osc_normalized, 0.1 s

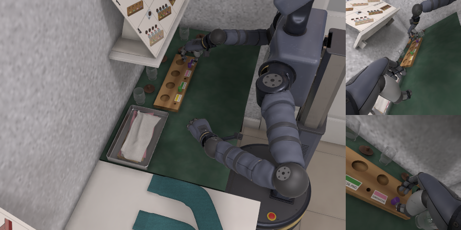R 500 -198 74, 17 -3 -99, 99 -2 17, 30, tips 15 24 125, 24 69 125, 6 69 125, -10 41 66, -21 39 59. L 299 269 157, 21 -27 -94, -57 74 -35, 40, tips 15 -19 124, 21 -74 125, 4 -74 126, -13 -75 122, -28 -77 110. Base. Camera 67 1087 1372, 24 -57 -79, -94 -33 -5

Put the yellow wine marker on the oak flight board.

[0.052, -0.052, 0.038, -0.001, -0.009, -0.043, 0.38, 0.000, 0.000, 0.000, 0.000, 0.000, 0.000, 0.000, 0.000, 0.000, 0.000, 0.000, 0.000, 0.000, 0.000, 0.000, 0.000, 0.000, 0.000, 0.000, 0.000, 0.000, 0.17, 0.000, 0.000, 0.000, 0.000, 0.000, 0.000, 0.000, 0.000, 0.000, 0.000, 0.000, 0.000, 0.000, 0.000, 0.000, 0.000, 0.000, 0.000]
